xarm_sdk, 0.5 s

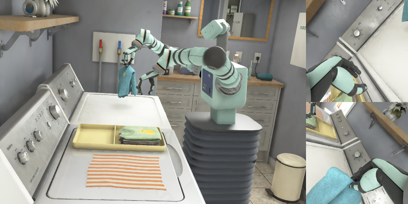R 529 -163 241, 9 4 -99, 86 50 10, 0, tips 11 30 105, 18 41 105, 5 44 106. L 461 182 166, 0 0 -100, -100 5 0, 26, tips 13 -20 104, 18 -58 105, 3 -59 105. Base. Camera 676 1701 529, -16 -95 -26, -99 14 8
right.set_servo_cartesian([529.0, -162.6, 240.6, 174.2, 0.9, 119.8])
right.set_gripper_position(0)
right.move_thumb(10.7, 29.8, 104.8)
right.move_index(18.2, 41.0, 105.0)
right.move_middle(4.9, 43.5, 106.4)
left.set_servo_cartesian([460.7, 182.1, 166.0, 179.8, 0.1, -93.0])
left.set_gripper_position(278)
left.move_thumb(12.6, -19.6, 104.0)
left.move_index(17.6, -58.3, 104.9)
left.move_middle(3.2, -58.8, 105.3)
base.move(0.0, 0.0, 0.0)

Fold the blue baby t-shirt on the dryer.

right.set_servo_cartesian([540.4, -165.0, 247.1, 172.3, 0.7, 105.7])
right.move_thumb(15.2, 53.0, 95.3)
right.move_index(15.9, 27.5, 98.3)
right.move_middle(4.1, 35.0, 101.3)
left.set_servo_cartesian([460.7, 182.3, 166.0, 179.8, 0.1, -93.0])
left.set_gripper_position(280)
left.move_thumb(12.6, -19.2, 104.6)
left.move_index(17.5, -58.7, 104.9)
left.move_middle(3.3, -59.2, 105.3)
base.move(0.0, -0.2, 0.0)
